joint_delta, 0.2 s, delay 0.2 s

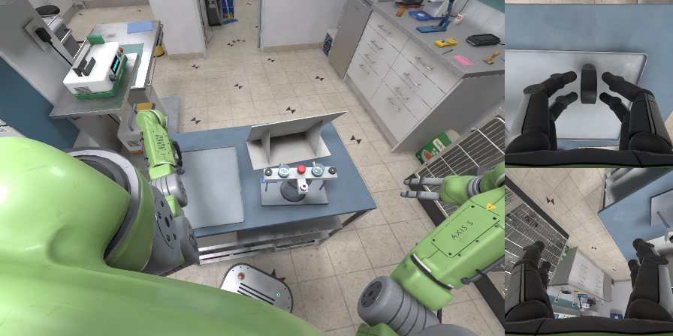R joints 20 -25 86 76 124 143 13, 494 -349 343, 41 -15 -90, 3 99 -15, 126, tips 18 -74 147, 18 74 147, -18 74 147, -18 -74 147. L joints 47 8 47 40 140 118 -55, 419 553 87, 0 0 -100, 86 52 0, 36, tips 19 26 147, 18 -26 146, -18 -26 147, -18 26 147. Torso joints 839. Base. Head 23 57. Camera 97 29 822, 50 21 -84, 39 -92 0

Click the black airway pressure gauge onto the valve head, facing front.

Rt500500500r500500500 L499500497501503495503496t500497500i500503500m500503500r500497500 E500500
